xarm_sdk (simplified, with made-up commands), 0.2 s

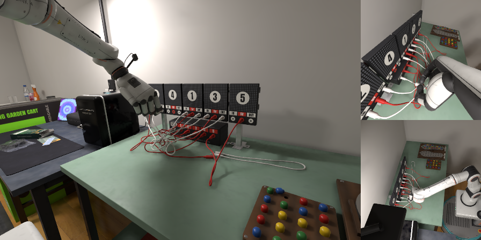R 647 158 918, 40 18 -90, -4 -98 -21, 0, tips 25 52 155, 27 78 157, 9 64 89, -14 61 80, -31 59 72. Base. Camera 131 -386 1097, 77 58 -28, 59 -81 -6
arm.set_servo_cartesian([646.7, 158.1, 917.6, -166.9, -22.6, -7.4])
arm.set_gripper_position(0)
arm.move_thumb(25.0, 52.5, 154.7)
arm.move_index(26.9, 77.8, 156.8)
arm.move_middle(9.1, 64.4, 89.2)
arm.move_ring(-14.2, 61.2, 79.7)
arm.move_little(-31.4, 59.2, 72.4)
base.move(0.0, 0.0, 0.0)

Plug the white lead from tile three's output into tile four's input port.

arm.set_servo_cartesian([686.8, 158.1, 907.8, -166.2, -22.4, -8.2])
arm.set_gripper_position(1)
arm.move_thumb(25.7, 60.5, 150.7)
arm.move_index(28.0, 70.0, 152.7)
arm.move_middle(9.1, 64.4, 89.1)
arm.move_ring(-14.4, 61.5, 79.4)
arm.move_little(-30.2, 59.3, 73.2)
